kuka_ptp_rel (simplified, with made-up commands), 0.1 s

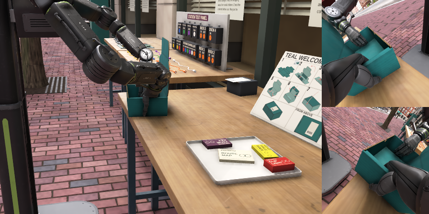R joints 34 32 -58 83 78 -68 -58, 415 -99 814, -15 -9 -98, -6 99 -8, 4, tips 13 30 104, 17 47 104, 3 46 103, -10 43 101, -22 46 91. L joints 69 36 -113 74 -49 45 98, 446 137 823, -15 2 -99, 9 100 1, 5, tips 13 -31 104, 18 -47 105, 3 -49 105, -11 -50 102, -23 -49 92. Torso joints 823. Base. Camera 156 -1387 1236, 24 93 -29, 97 -25 1

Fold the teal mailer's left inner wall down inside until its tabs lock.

R: PTP_REL {A1 2.88, A2 -1.77, A3 -1.38, A4 -5.50, A5 2.06, A6 -0.41, A7 -3.82}
R: GRIP(0.0)
L: PTP_REL {A1 -0.36, A2 -1.44, A3 0.73, A4 -2.92, A5 0.80, A6 0.64, A7 -0.12}
L: GRIP(0.0)
